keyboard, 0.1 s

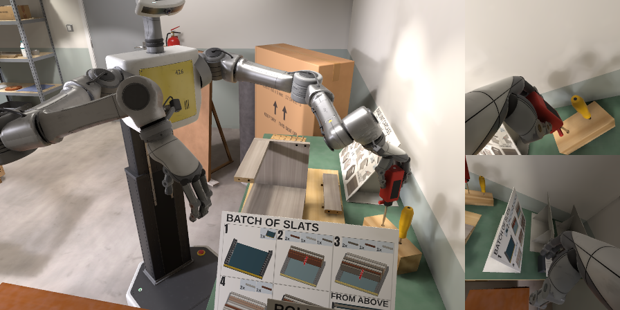R -113 402 589, -11 98 14, 76 17 -62, 79, tips 11 3 134, 25 99 136, 7 99 135, -11 99 132. L 459 540 845, 5 100 0, -98 5 -19, 35, tips 15 -28 133, 22 -79 136, 5 -79 135, -12 -66 131. Base. Camera 1509, -1 45 89, 100 3 0

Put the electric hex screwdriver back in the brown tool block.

L> r3 x15
